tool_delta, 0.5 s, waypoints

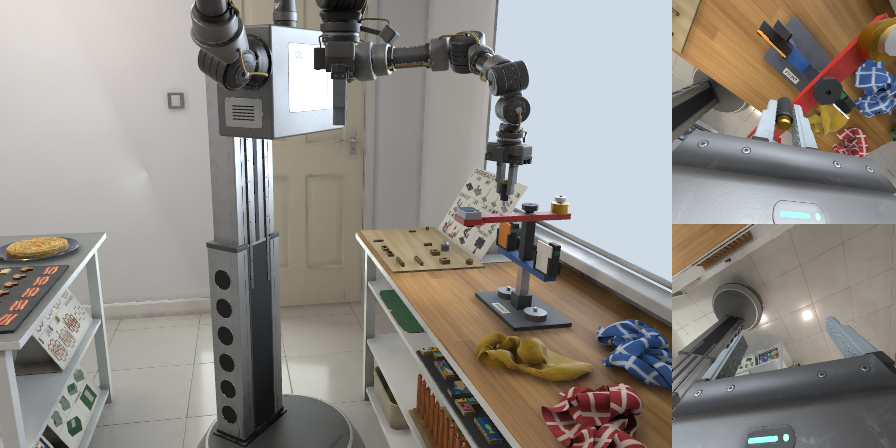R 7 71 998, 0 100 0, -3 0 -100, 110. L 448 294 1455, 0 100 0, 62 0 -78, 21. Base. Camera 629, 0 26 97, 100 0 0

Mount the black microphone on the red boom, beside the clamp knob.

R501500500501500501500 L482522499500500499479 B500500500
